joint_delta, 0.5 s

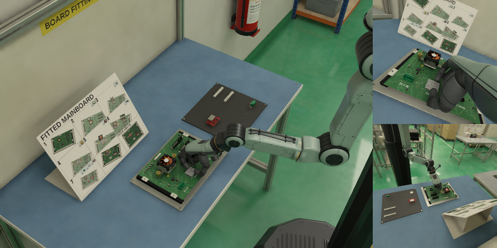R joints -2 -1 101 -7 -59 35, 601 28 24, 14 24 -96, 89 -45 2, 14, tips 22 32 129, 23 78 131, 8 54 75, -13 51 67. Torso joints 766. Camera 454 1085 1387, 11 -69 -72, -99 -16 1

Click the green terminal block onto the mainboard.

R500500501500499500508t500496500i499506500m500499507r500497508
